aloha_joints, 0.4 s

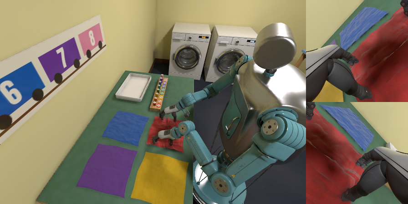R joints 30 20 -49 111 -1 -85 51, 472 -91 16, 3 0 -100, 100 0 3, 75, tips 15 0 126, 21 86 126, 4 94 125. L joints 27 19 -44 111 -1 -84 47, 476 102 16, 3 0 -100, -100 0 -3, 80, tips 15 -1 125, 21 -94 127, 4 -98 126. Torso joints 288. Base. Camera 435 641 818, 15 -74 -66, -98 -20 1
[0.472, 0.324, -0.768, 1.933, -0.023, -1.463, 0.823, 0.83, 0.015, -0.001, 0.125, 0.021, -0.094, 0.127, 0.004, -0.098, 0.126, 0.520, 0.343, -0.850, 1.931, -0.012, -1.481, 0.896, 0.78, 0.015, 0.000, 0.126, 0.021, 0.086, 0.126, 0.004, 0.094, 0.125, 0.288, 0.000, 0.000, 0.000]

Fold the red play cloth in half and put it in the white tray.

[0.476, 0.323, -0.767, 1.916, -0.029, -1.444, 0.823, 0.65, 0.016, -0.010, 0.126, 0.021, -0.092, 0.128, 0.004, -0.098, 0.126, 0.526, 0.339, -0.850, 1.911, -0.018, -1.461, 0.895, 0.57, 0.016, 0.012, 0.125, 0.021, 0.083, 0.125, 0.004, 0.091, 0.125, 0.287, 0.000, 0.000, 0.000]
